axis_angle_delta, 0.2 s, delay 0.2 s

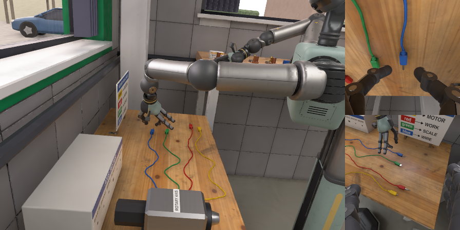R 456 -244 320, 60 55 -58, 73 -68 11, 126, tips 0 -75 145, 23 74 147, 0 74 147, -23 74 147. L 692 48 79, 9 -41 -91, 98 21 0, 33, tips 0 27 145, 23 -101 130, 0 -24 147, -23 -101 130. Base. Camera 261 1050 555, 29 -88 -37, -93 -34 9

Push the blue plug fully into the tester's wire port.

right position: 0.0 0.0 0.0
left position: 0.1 -0.3 -0.7; rotation: -0.14 -0.65 0.74 0.3; gripper: 3.3; thumb: 0.0 0.0 0.1; index: 0.0 -0.2 -0.1; middle: 0.0 0.0 0.0; ring: 0.0 -0.2 -0.1
base: 0.0 0.0 0.0
